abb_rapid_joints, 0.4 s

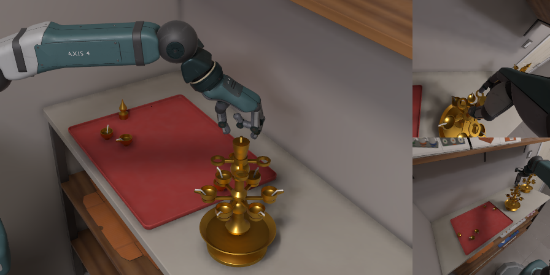R joints 35 19 68 56 18, 581 -334 288, 14 13 -98, 65 -76 -1, 25, tips 15 19 124, 15 75 126, 6 44 74. Torso joints 491. Base. Camera -29 -1129 930, 46 70 -55, 83 -55 0
MoveAbsJ [35.0,18.9,67.8,55.6,18.0], vmax, fine, tool0;
g_MoveTo 25.3;
Set_thumb [15.4,18.8,124.3];
Set_index [14.9,74.6,125.8];
Set_middle [6.5,43.5,74.1];
Set_torso [490.9];
Set_base [0.0,0.0,0.0];

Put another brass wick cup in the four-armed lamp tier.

MoveAbsJ [28.9,15.7,76.0,51.3,5.9], vmax, fine, tool0;
g_MoveTo 28.0;
Set_thumb [15.4,16.9,124.3];
Set_index [14.9,76.3,125.8];
Set_middle [6.5,43.6,74.3];
Set_base [0.1,0.0,0.0];
